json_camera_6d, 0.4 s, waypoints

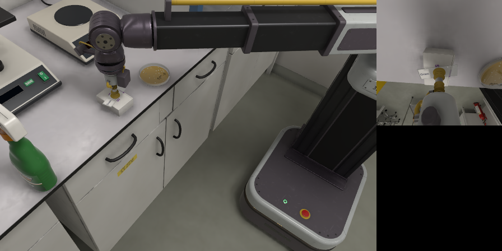R -191 -79 777, -9 62 78, 29 -73 62, 0. Camera 605, 9 -62 -78
{"arm": {"position": [-0.191, -0.079, 0.777], "rotation": [-0.954, -0.277, 0.114, 0.287, -0.734, 0.616], "gripper": 0.000}}

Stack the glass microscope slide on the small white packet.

{"arm": {"position": [-0.191, -0.079, 0.777], "rotation": [-0.954, -0.280, 0.111, 0.286, -0.732, 0.618], "gripper": 0.040}}
